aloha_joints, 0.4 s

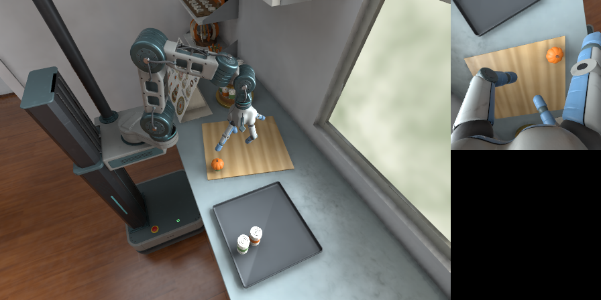R joints 49 -25 2 114 0 64 -133, 459 -256 1009, 0 0 -100, -33 94 0, 53, tips 0 -36 158, 124 0 138, 0 36 157, -124 0 138. Torso joints 590. Base. Camera 176 -813 1683, 22 59 -78, 93 -37 -2
[0.863, -0.437, 0.034, 1.987, -0.008, 1.118, -2.327, 0.33, 0.000, -0.036, 0.158, 0.124, 0.000, 0.138, 0.000, 0.036, 0.157, -0.124, 0.000, 0.138, 0.590, 0.000, 0.000, 0.000]

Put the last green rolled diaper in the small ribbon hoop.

[1.003, -0.334, 0.141, 1.909, 0.000, 1.092, -2.409, 0.33, 0.000, -0.036, 0.158, 0.124, 0.000, 0.139, 0.000, 0.036, 0.157, -0.125, 0.000, 0.138, 0.590, 0.000, 0.000, 0.000]
